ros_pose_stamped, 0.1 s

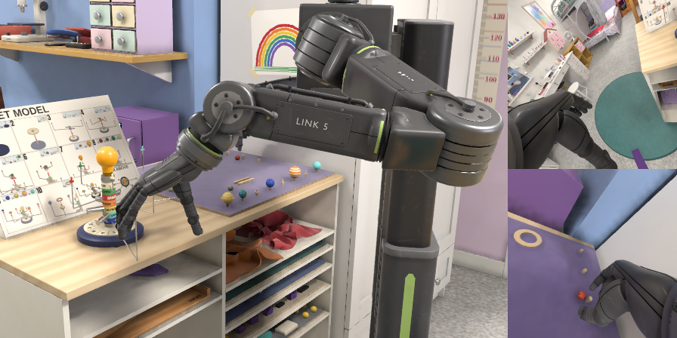R 364 -675 62, 0 0 -100, 36 -93 0, 18, tips 13 18 104, 13 61 105, 5 36 63, -8 34 55, -18 33 50. L 286 470 217, 0 0 -100, -99 -17 0, 81, tips 13 10 103, 18 -89 104, 3 -90 105, -11 -90 102, -24 -88 86. Base. Camera 57 1223 525, 13 -95 -27, -99 -14 2
right_pose: {position: {x: 0.3641, y: -0.6748, z: 0.0620}, orientation: {x: 0.983, y: 0.186, z: 0.002, w: 0.001}}
right_gripper: {position: 0.0177}
right_thumb: {thumb_x: 0.0128, thumb_y: 0.0184, thumb_z: 0.1041}
right_index: {index_x: 0.0125, index_y: 0.0609, index_z: 0.1049}
right_middle: {middle_x: 0.0051, middle_y: 0.0364, middle_z: 0.0627}
right_ring: {ring_x: -0.0081, ring_y: 0.0337, ring_z: 0.0550}
right_little: {little_x: -0.0180, little_y: 0.0327, little_z: 0.0503}
left_pose: {position: {x: 0.2862, y: 0.4696, z: 0.2171}, orientation: {x: -0.765, y: 0.643, z: -0.001, w: 0.002}}
left_gripper: {position: 0.0806}
left_thumb: {thumb_x: 0.0127, thumb_y: 0.0103, thumb_z: 0.1033}
left_index: {index_x: 0.0177, index_y: -0.0891, index_z: 0.1042}
left_middle: {middle_x: 0.0033, middle_y: -0.0896, middle_z: 0.1052}
left_ring: {ring_x: -0.0105, ring_y: -0.0901, ring_z: 0.1021}
left_little: {little_x: -0.0237, little_y: -0.0879, little_z: 0.0857}
base: {forward: 0.0000, left: 0.0000, turn_left: 0.000}

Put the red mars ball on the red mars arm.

right_pose: {position: {x: 0.3515, y: -0.6954, z: 0.0583}, orientation: {x: 0.986, y: 0.165, z: 0.000, w: -0.001}}
right_thumb: {thumb_x: 0.0121, thumb_y: 0.0184, thumb_z: 0.1039}
right_index: {index_x: 0.0124, index_y: 0.0610, index_z: 0.1049}
right_middle: {middle_x: 0.0050, middle_y: 0.0364, middle_z: 0.0628}
right_ring: {ring_x: -0.0081, ring_y: 0.0337, ring_z: 0.0547}
right_little: {little_x: -0.0179, little_y: 0.0327, little_z: 0.0504}
